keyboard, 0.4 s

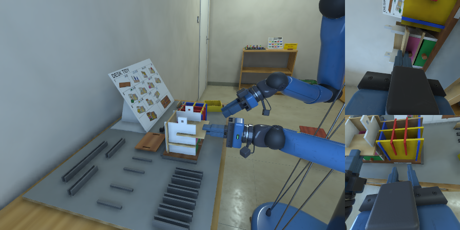R 211 335 743, -82 57 8, 9 0 100, 28. L 108 338 605, -95 0 30, 0 100 0, 5. Base. Camera 1267, -1 42 91, 100 4 0

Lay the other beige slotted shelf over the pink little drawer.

L> d6 s2 x5
